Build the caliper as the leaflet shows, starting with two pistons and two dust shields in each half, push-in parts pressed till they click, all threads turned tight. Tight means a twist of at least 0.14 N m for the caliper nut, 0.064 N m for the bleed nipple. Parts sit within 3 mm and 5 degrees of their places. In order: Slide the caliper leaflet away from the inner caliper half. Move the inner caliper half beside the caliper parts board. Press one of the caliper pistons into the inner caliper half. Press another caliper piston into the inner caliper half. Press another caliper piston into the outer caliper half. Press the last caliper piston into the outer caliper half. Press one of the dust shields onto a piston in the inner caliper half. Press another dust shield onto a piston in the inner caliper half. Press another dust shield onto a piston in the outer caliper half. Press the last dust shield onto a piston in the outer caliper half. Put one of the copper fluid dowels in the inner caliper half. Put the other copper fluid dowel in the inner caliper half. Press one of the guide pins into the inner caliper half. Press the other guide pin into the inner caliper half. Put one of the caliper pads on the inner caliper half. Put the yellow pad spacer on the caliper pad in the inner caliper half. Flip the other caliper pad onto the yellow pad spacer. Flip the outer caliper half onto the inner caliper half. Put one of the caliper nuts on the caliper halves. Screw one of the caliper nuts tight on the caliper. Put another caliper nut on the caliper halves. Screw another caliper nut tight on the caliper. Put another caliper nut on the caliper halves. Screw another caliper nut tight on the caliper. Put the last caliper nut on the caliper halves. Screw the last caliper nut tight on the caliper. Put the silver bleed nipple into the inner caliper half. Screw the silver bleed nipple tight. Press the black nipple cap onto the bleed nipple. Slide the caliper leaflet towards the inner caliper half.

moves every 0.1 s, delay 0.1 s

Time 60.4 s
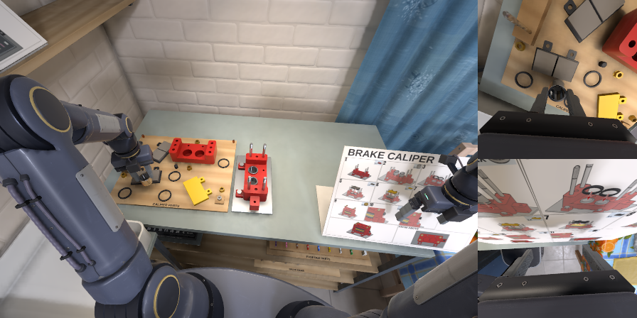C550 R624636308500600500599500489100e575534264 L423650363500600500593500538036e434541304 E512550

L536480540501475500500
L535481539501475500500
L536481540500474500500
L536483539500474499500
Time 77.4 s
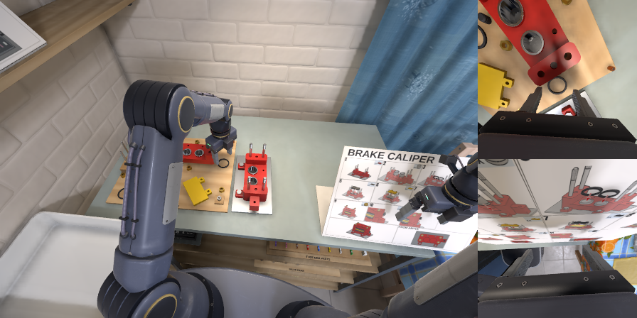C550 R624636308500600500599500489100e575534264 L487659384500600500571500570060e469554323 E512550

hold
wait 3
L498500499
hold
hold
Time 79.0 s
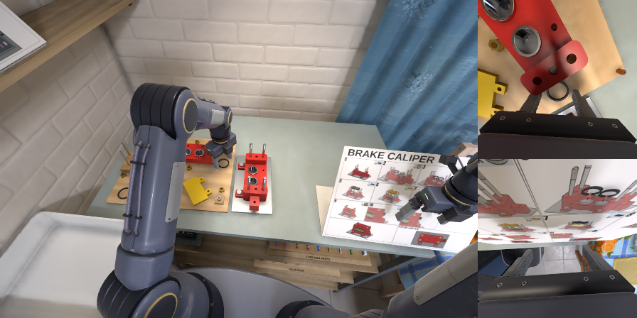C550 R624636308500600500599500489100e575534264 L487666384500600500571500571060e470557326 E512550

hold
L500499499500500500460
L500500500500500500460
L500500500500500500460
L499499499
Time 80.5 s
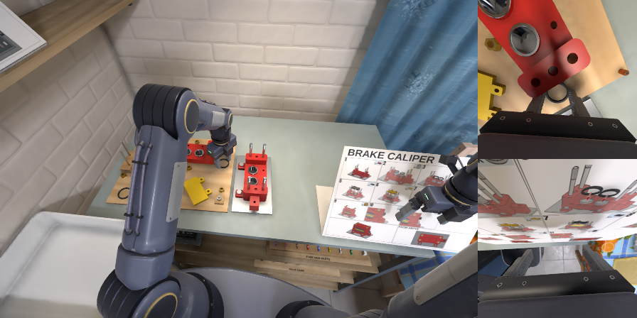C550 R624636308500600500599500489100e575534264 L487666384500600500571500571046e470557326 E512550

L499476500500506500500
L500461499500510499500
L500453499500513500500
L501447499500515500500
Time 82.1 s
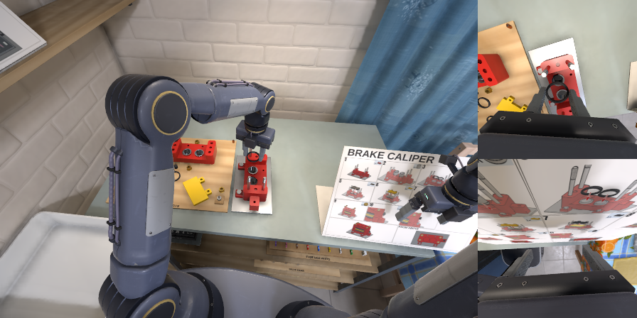C550 R624636308500600500599500489100e575534264 L515646368499600500586500448046e470549317 E512550

L499528500501507499500
L499515499
L499504499500501500500
hold
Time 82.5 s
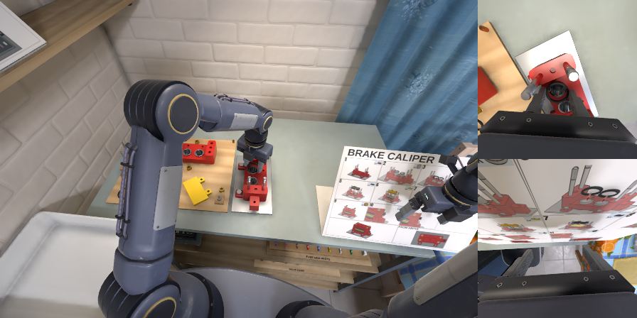C550 R624636308500600500599500489100e575534264 L515654368500600500582500443046e471551320 E512550

hold
L498502499506500496500
L498505498511500493500
L498505497
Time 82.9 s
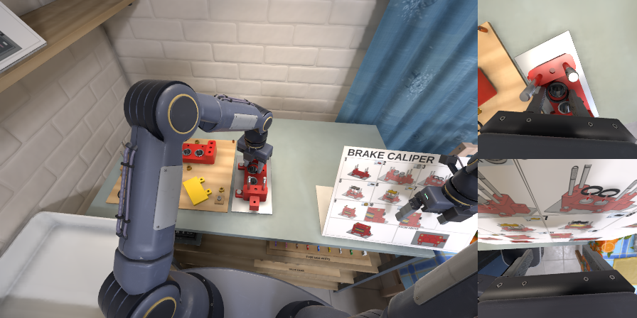C550 R624636308500600500599500489100e574534264 L515655368503600505582500443046e469549318 E512550

L499503498503500498500
L500502501
hold
L500500501
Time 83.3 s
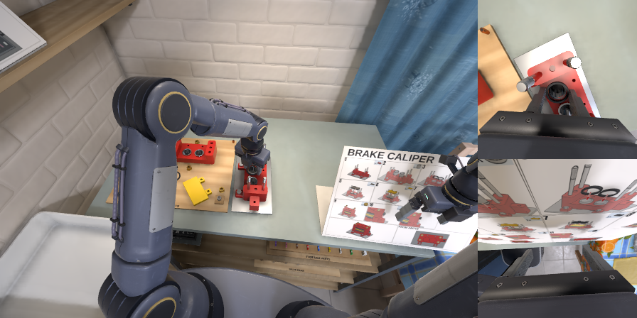C550 R624636308500600500599500489100e575534264 L515656368507599510582500443046e469549318 E512550

L500500501
L500501500497500502500
L499501499493500504500
L499501499494500504500
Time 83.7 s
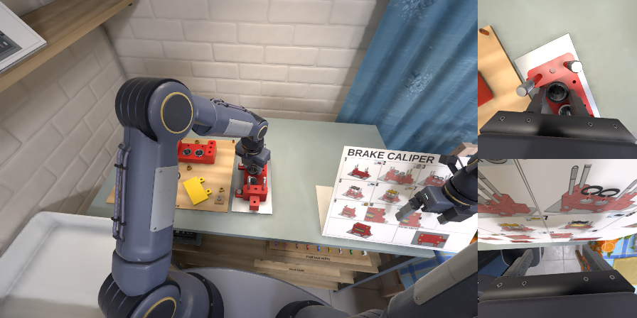C550 R624636308500600500599500489100e575534264 L515657369505600507582500443046e470551320 E512550

hold
hold
hold
L499501499
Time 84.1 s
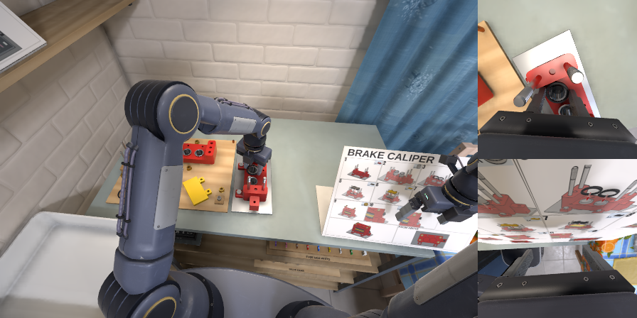C550 R624636308500600500599500489100e575534264 L515657368502600503582500443046e471552320 E512550

L499502499499500501500
L499503499498500502500
L499503499498500501510
L499503499499500501508
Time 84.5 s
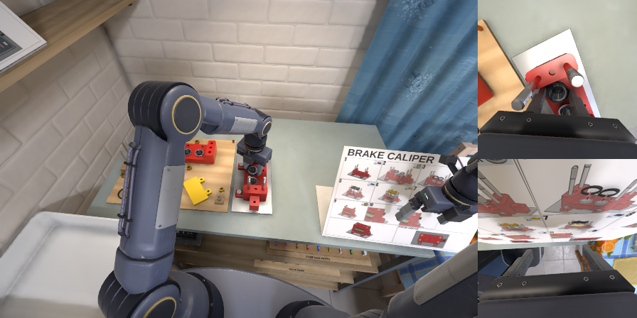C550 R624636308500600500599500489100e575534264 L515657368500600501582500443046e472553321 E512550

hold
L499502500500500500500
L500499500
L499494499
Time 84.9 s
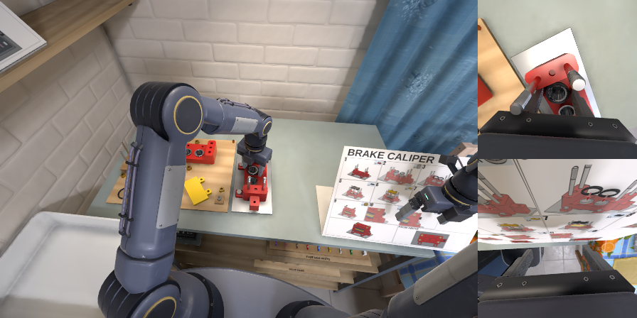C550 R624636308500600500599500489100e575534264 L515658368500600500582500443054e472553322 E512550

L499490499
L499491499
hold
hold
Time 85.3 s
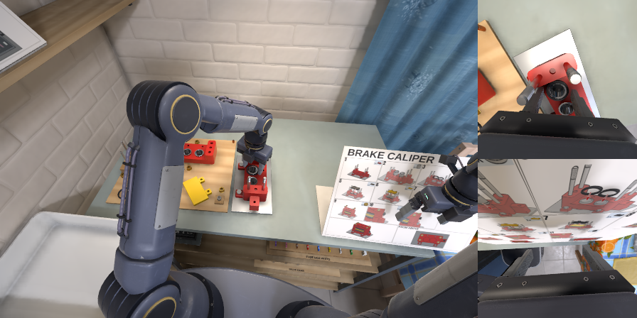C550 R624636308500600500599500489100e575534264 L515655368500600500582500443054e471552320 E512550

L499499499500500500487
hold
hold
hold
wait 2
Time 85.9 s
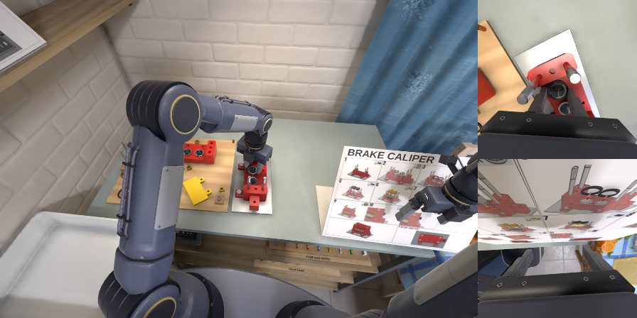C550 R624636308500600500599500489100e575534264 L515655368500600500582500443041e471552320 E512550

L500500499
L500505499
L499510499
L498513500
L499515500
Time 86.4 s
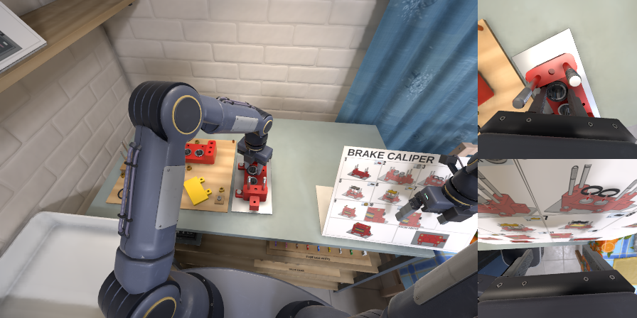C550 R624636308500600500599500489100e575534264 L515657368500600501582500443041e472553321 E512550

L498516500
L498515500
hold
hold
L498518500
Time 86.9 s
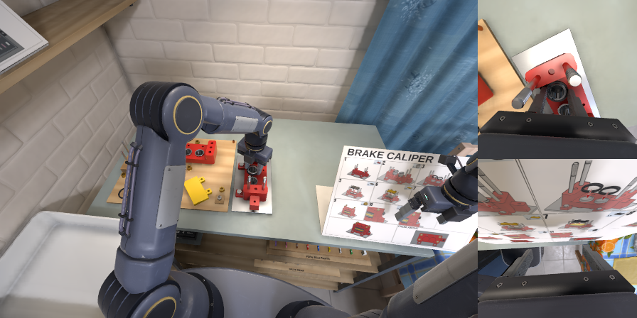C550 R624636308500600500599500489100e575535265 L516657369500600501582500443041e472553322 E512550

L498520500
hold
hold
L498510500
L496499500499500500519
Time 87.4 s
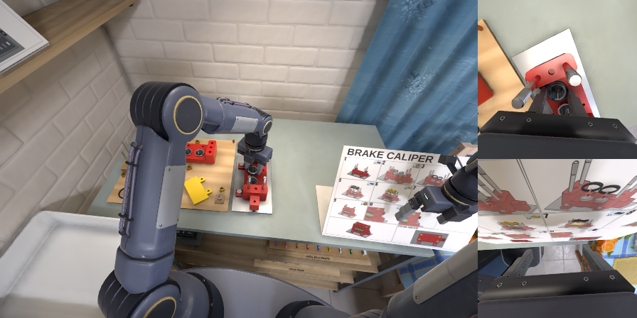C550 R624636308500600500599500489100e575535266 L516657369500600501582500443041e472553322 E512550

L484486500
L470476500
L456481498
L450495498
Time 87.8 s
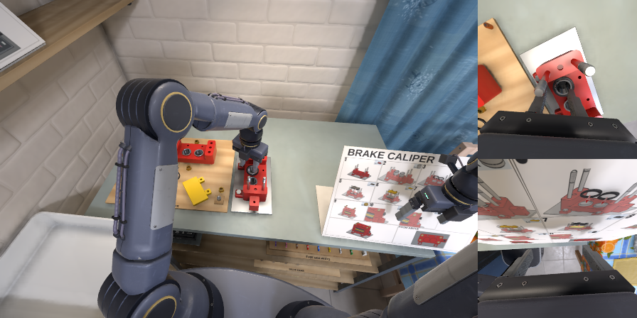C550 R624636308500600500599500489100e575534264 L505650369500600500582500443041e464548318 E512550

L446503499
L446504499
L446504499
L445504499
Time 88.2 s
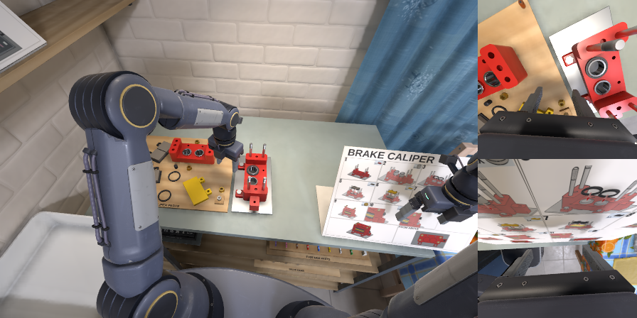C550 R624636308500600500599500489100e575534264 L486652369500600500582500443060e452545315 E512550

L446504499
L447505498
L447505499
L447504499
